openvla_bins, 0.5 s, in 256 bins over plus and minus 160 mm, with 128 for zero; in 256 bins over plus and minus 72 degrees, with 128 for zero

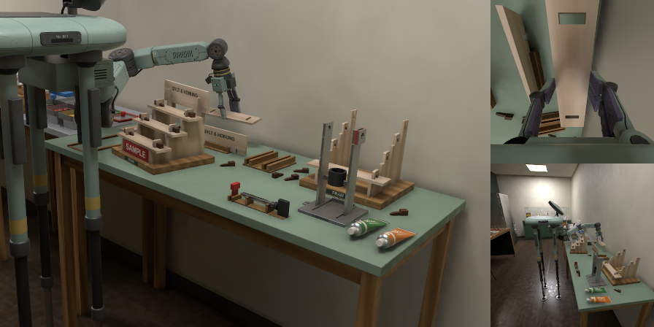R -61 -200 2119, 17 91 39, 61 -41 68, 57. Base. Camera 594, 6 -95 -31

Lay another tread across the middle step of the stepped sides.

148 95 81 141 133 111 102 128 128 128
